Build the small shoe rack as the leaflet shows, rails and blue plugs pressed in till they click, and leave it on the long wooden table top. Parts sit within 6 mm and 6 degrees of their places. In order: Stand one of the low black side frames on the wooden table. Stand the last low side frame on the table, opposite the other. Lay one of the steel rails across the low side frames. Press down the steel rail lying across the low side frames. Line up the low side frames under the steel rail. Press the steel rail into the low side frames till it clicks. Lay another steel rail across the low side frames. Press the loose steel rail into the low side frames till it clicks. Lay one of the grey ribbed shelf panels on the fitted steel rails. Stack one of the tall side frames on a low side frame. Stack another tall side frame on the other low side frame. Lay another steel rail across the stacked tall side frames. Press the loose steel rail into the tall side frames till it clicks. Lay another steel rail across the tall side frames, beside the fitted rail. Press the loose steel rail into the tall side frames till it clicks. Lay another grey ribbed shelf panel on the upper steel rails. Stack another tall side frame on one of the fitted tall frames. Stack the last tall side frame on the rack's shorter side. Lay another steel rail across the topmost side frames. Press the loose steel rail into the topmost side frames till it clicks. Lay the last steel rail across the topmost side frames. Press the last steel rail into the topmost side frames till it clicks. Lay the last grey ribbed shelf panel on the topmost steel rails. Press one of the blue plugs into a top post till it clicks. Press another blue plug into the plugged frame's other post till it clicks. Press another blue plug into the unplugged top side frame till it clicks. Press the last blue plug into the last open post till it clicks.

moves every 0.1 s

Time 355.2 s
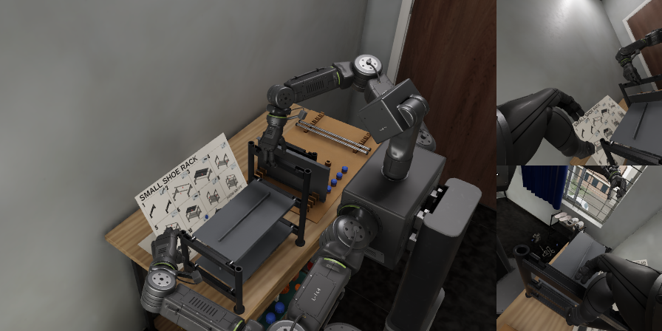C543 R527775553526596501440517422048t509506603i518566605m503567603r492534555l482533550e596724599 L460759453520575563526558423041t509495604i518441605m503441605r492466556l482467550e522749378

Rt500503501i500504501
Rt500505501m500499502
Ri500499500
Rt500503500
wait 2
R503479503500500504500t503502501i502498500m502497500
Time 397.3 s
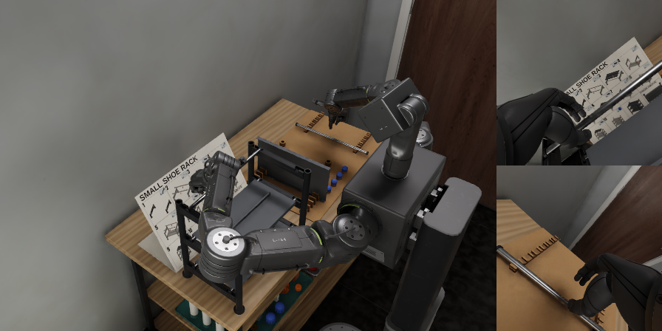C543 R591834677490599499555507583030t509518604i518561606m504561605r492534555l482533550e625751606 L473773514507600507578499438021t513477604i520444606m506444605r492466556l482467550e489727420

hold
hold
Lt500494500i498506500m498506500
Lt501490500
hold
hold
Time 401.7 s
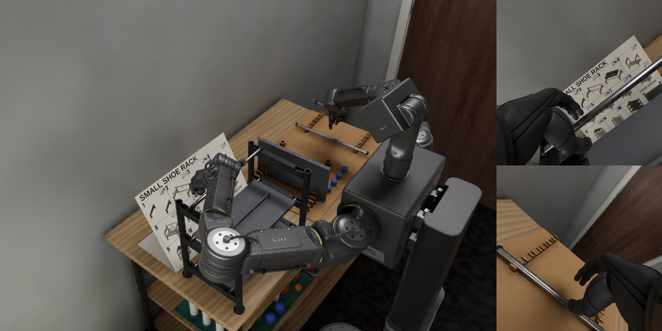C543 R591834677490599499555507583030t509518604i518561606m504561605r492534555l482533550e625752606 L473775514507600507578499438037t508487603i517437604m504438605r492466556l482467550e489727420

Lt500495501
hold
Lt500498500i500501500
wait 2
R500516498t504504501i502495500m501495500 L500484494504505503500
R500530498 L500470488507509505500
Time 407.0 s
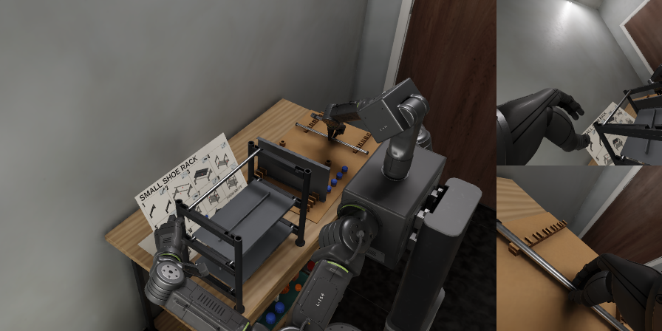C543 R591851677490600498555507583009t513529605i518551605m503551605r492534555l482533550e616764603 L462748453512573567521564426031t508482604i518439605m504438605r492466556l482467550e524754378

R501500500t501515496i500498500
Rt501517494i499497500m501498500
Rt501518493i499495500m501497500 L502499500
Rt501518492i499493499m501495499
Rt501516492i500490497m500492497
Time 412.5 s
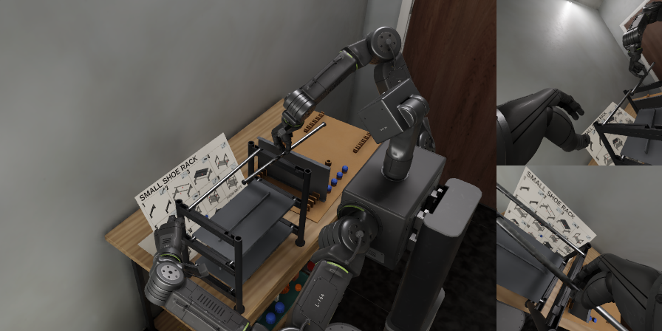C543 R530759542525596486437527572007t512532603i518551606m504551607r492534555l482533550e596685573 L462748453512573567521564426031t508482604i518439605m504438605r492466556l482467550e524753378

R472499435e455496456
R473502435e456500454
R473505436
R476509442e458514464
R480514450e459523475
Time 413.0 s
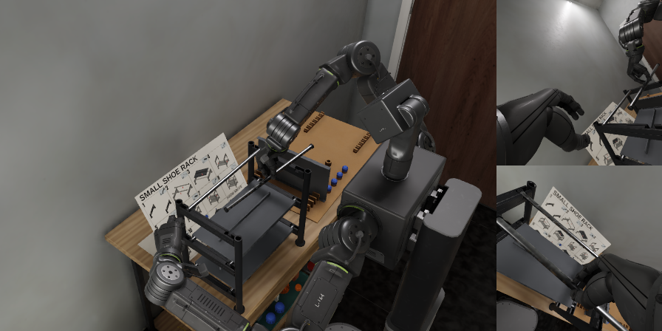C543 R518761516526596486437527572007t512532603i518551606m504551607r492534555l482533550e578685555 L462748453512573567521564426031t508482604i518439605m504438605r492466556l482467550e524753378

R486518464e465527488
R492520476e471527496
R497515488
R500508495
hold
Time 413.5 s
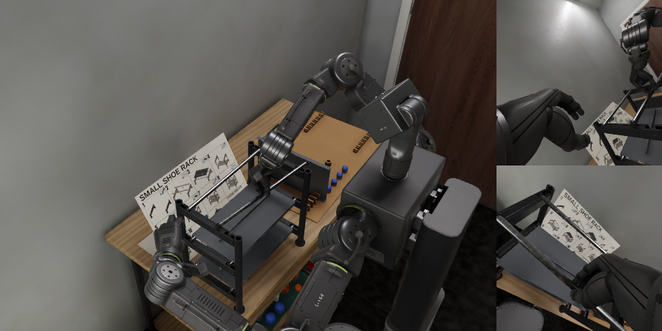C543 R514767508525596485437528572007t512532603i518551606m504551607r492534555l482533550e567694552 L462748453512573567521564426031t508482604i518439605m504438605r492466556l482467550e524753378

hold
hold
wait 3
R502500501
hold
hold
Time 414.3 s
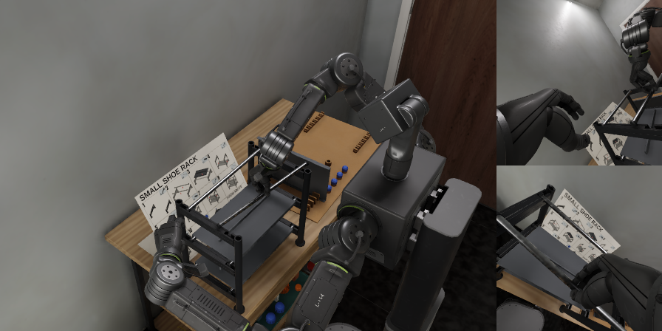C543 R514767508525596485437528572007t512532603i518551606m504551607r492534555l482533550e567694552 L462748453512573567521564426031t508482604i518439605m504438605r492466556l482467550e524753378

R503499501498497501500
R503500501497493502500e501506513
R504500501496490503500
R504500502496490503500e504502513
R503500502496489503500e506499510
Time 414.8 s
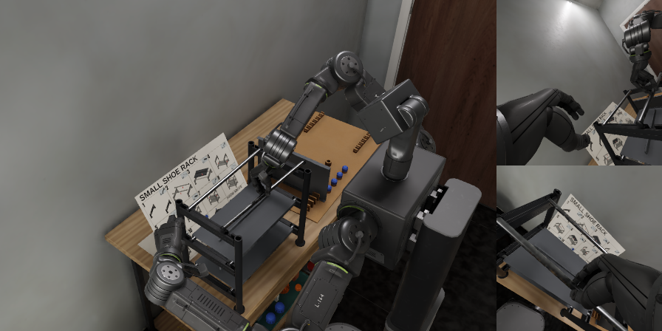C543 R515767509524596484429529565007t512532603i518551606m504551607r492534555l482533550e568695557 L462748453512573567521564426031t508482604i518439605m504438605r492466556l482467550e524753378

R503500501496490503500
hold
hold
R502500500499499501500
hold
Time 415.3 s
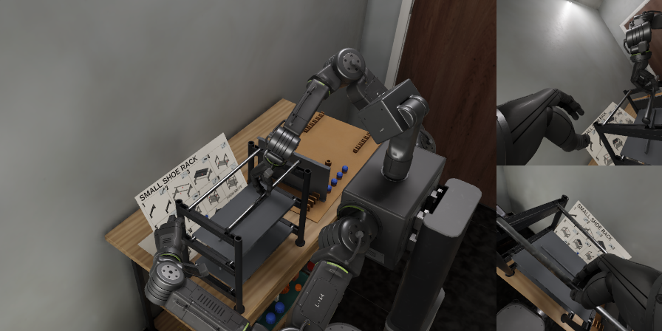C543 R515768509523596483423529557007t512532603i518551606m504551607r492534555l482533550e570695559 L462748453512573567521564426031t508482604i518439605m504438605r492466556l482467550e524753378

hold
R502499501
R502501501
R502504501499500501500
R501507501
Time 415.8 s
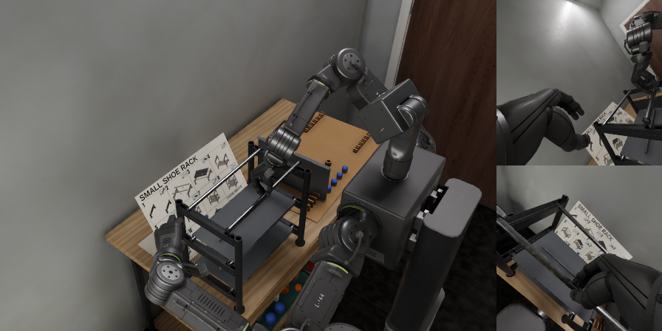C543 R515768509522596482423529557007t512532603i518551606m504551607r492534555l482533550e570695560 L462748453512573567521564426031t508482604i518439605m504438605r492466556l482467550e524753378

R501508501499500501500
R501508500
R502507500
R502506500
R502506500
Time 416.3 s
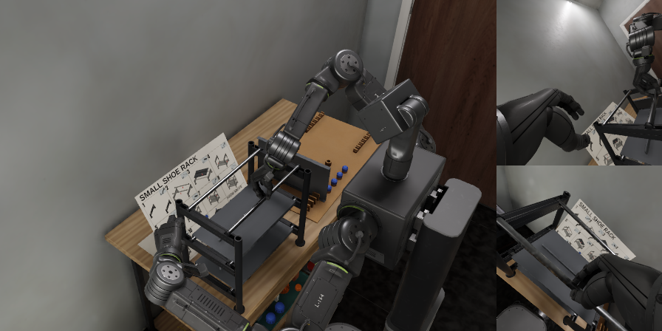C543 R515772509522596481423529557007t512532603i518551606m504551607r492534555l482533550e569697560 L462748453512573567521564426031t508482604i518439605m504438605r492466556l482467550e524753378

R502505500
R502505500
R502504501
hold
hold
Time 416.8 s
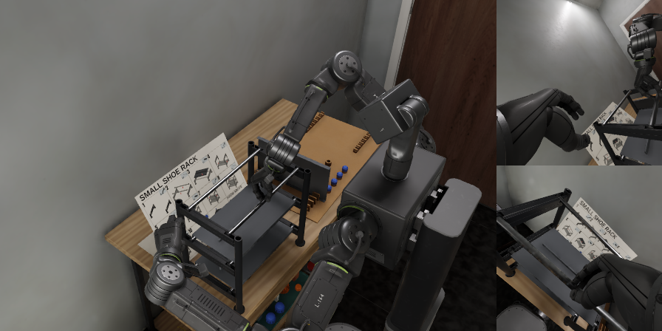C543 R515774509522596481423529556007t512532603i518551606m504551607r492534555l482533550e568698560 L462748453512573567521564426031t508482604i518439605m504438605r492466556l482467550e524753378

hold
R501499500t499500499i500506500m500507500
Rt497481499i500510500m500511499
Rt498482498i499509499m501509498
Ri500509500m500509500
Rt499494500i500503500m500502500
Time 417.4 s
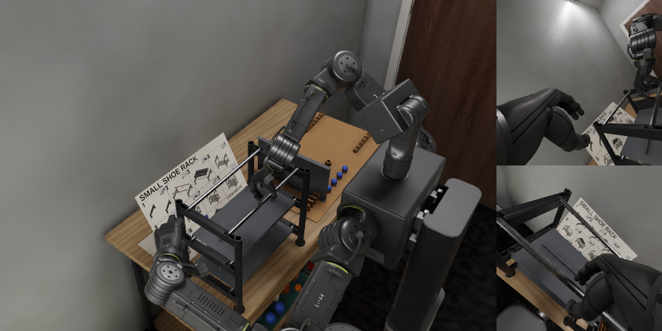C543 R515774509522596481423529557035t510515602i517562606m504563605r492534555l482533550e568698560 L462748453512573567521564426031t508482604i518439605m504438605r492466556l482467550e524753378

Rt499501502i501500500
Rm499498500
Rt500504502
Ri500499500
hold
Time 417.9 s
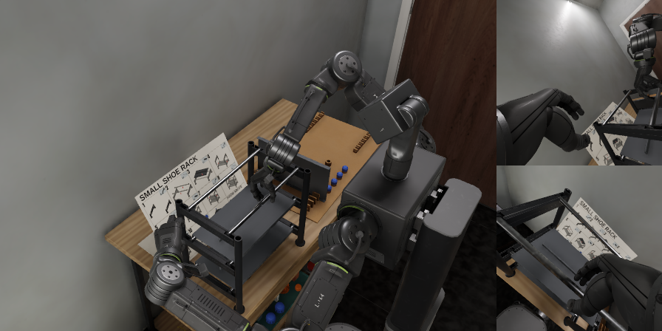C543 R515774509522596481423529557030t510518604i518561606m503561606r492534555l482533550e568698560 L462748453512573567521564426031t508482604i518439605m504438605r492466556l482467550e524753378

hold
hold
R502483500t503503500i502496500m502497500
R503469501t503505500i502494500m502494500
R505470504501500502500t503506500i501493500
R507483508502501503500t501505500i500493500m501494500
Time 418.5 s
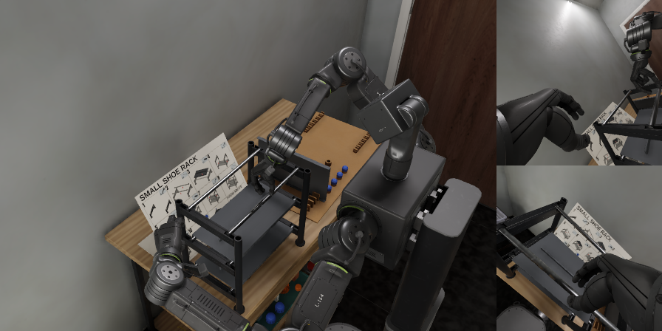C543 R516766509521596482422527557019t512523605i520555606m505556606r492534555l482533550e571695561 L462748453512573567521564426031t508482604i518439605m504438605r492466556l482467550e524753378

R509496511503501503500t500504500i500493500m500494500
R509501512503501503500t500504500i500493500m500494500
R510504513504501503500t500504500i500493499m500494499e508493502
R510506512504501503500t500505500i500493499m500494499e507493501
R510507512504501503500t500505500i500494500m500494500
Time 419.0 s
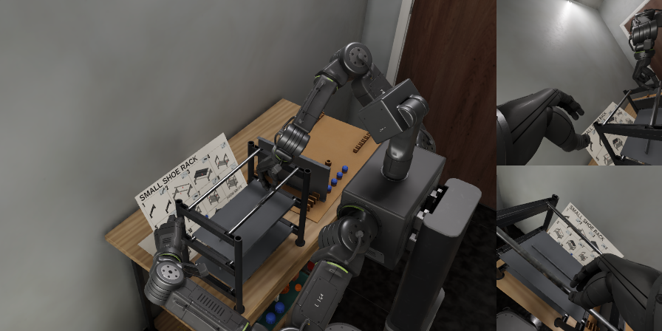C543 R519767514516598486422521559003t513529605i520544605m505547605r492534555l482533550e575692563 L462748453512573567521564426031t508482604i518439605m504438605r492466556l482467550e524753378

R509508511503501503500t500505500m500495500
R507510508503501502500t500505500m500496500
R504510505t500505500
R502511502t500506498i499497499m500497499
R502512500t502520491i497490496m499490495r500500498l501500498
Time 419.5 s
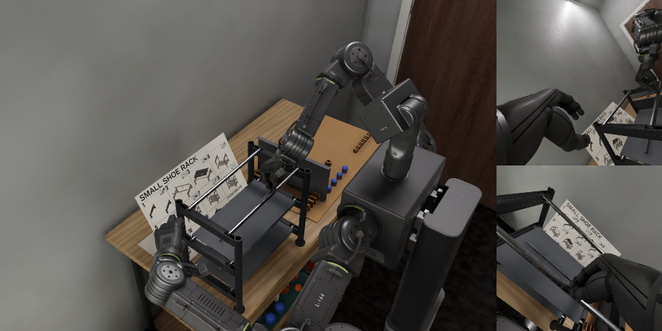C543 R520771517513599489422517561000t513535605i520542605m505541604r492534555l482533550e575692563 L462748453512573567521564426031t508482604i518439605m504438605r492466556l482467550e524753378

R502511500t503523489i497489495m499489494
R503512500t502520491m499492496r500500497
R503514500t501514494i498494497m499495498l500500498
R503515501t501507497i498498499m501499500r500500498l500500498
Rr500501499l500501499
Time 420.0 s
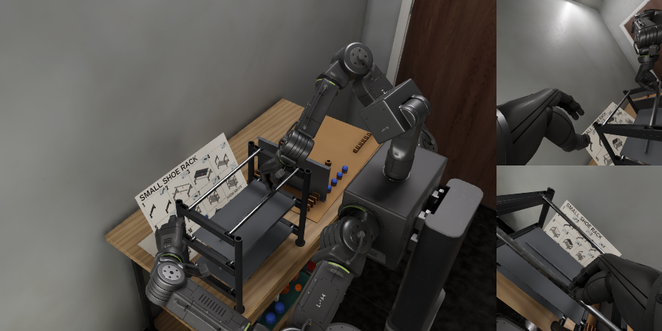C543 R520772517512599489422517561000t512534604i520538604m504538603r492534552l482533547e575693563 L463748453512573567521564426031t508482604i518439605m504438605r492466556l482467550e524753378

hold
hold
R503506500t501508498r500500501l500500501
R504499501t501503499i500502501m500505502
R509497506499500500500t501495500i501510501m501513502r500500502l500500501
R515497512498500502500t500489500i500515501m501517502l500500501e515495513
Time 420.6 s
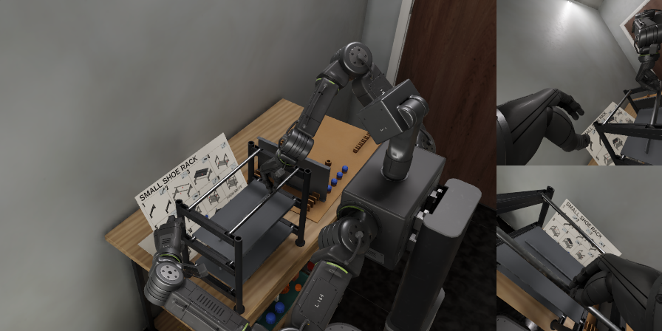C543 R521771518513598488423518561000t513533604i520544605m505545604r492534553l482534548e576693564 L462748453512573567521564426031t508482604i518439605m504438605r492466556l482467550e523753378

R519497517497500503500i501514501m500515502r500500502l500500501e520495518
R521498519497500503500t500492501i500510500m500508501l500500501e521496520
R520499519496500502500e521499522
R518500517497500502500r500500501
R513504512498500501500
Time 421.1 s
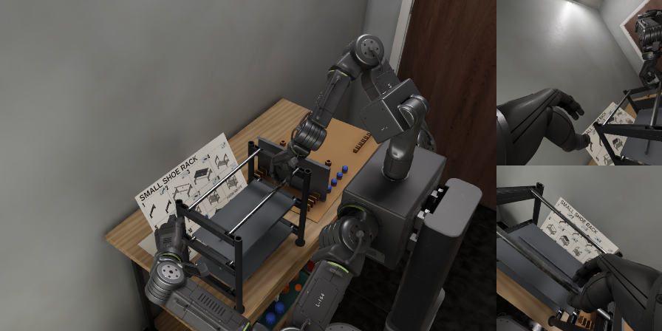C543 R529771525509598483422517560021t513522605i520556605m505556605r492534555l482534549e585691573 L462748453512573567521564426031t508482604i518439605m504438605r492466556l482467550e524753378

R508507506l500499501
R504508502
R502507500
R501504500
hold
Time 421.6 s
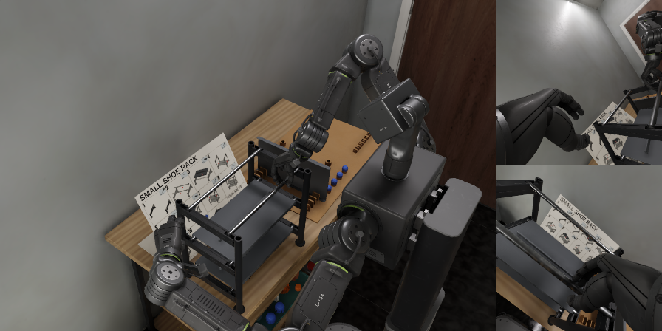C543 R530774526509598483422518560021t513522605i520556605m505556605r492534555l482533550e585692574 L462748453512573567521564426031t508482604i518439605m504438605r492466556l482467550e524753378

hold
hold
Rt501510500i497494500m498494500
hold
hold
Ri499496499m499495499
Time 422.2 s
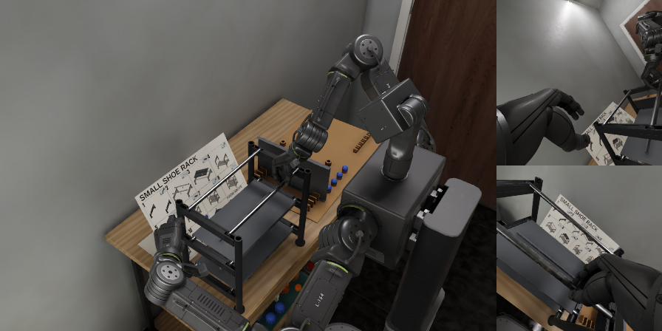C543 R529774526509598483422518560009t514530605i517552606m503552606r492534555l482533550e585692574 L462748453512573567521564426031t508482604i518439605m504438605r492466556l482467550e524753378

Rt500505499i500494499m500494498
Rt499507498i500492499m500493498
Rt499510497i500491498m500492497
Rt499512495i500490497m501492496
Rt500514494i500491496m501492495
Rt499515493i500493497
hold
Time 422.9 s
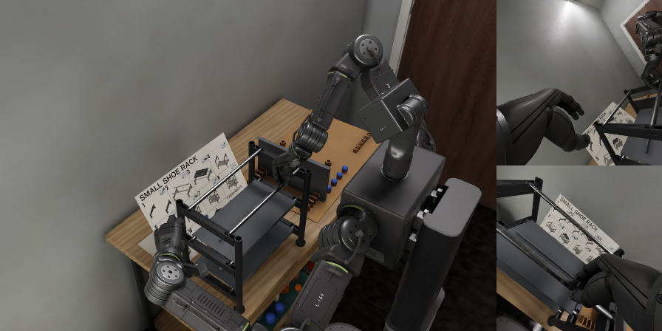C543 R529774526509598483422518560007t513530604i519550606m503550605r492534555l482533550e585692574 L462748453512573567521564426031t508482604i518439605m504438605r492466556l482467550e524753378

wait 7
R502498500
R502497500
R502496500
R502496500
hold
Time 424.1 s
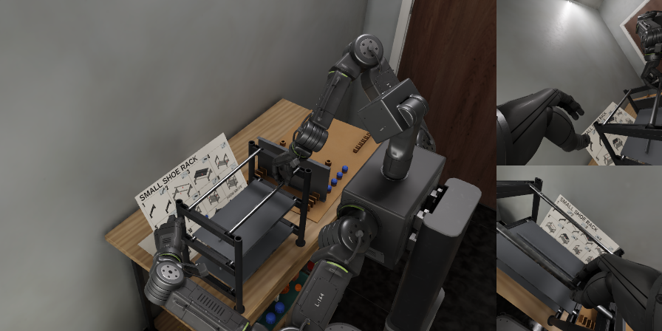C543 R529773526509598483422518560007t513531604i519551606m503550605r492534555l482533550e585692574 L462748453512573567521564426031t508482604i518439605m504438605r492466556l482467550e524753378

hold
hold
R502500500
R502502500
R503504500
R502504500
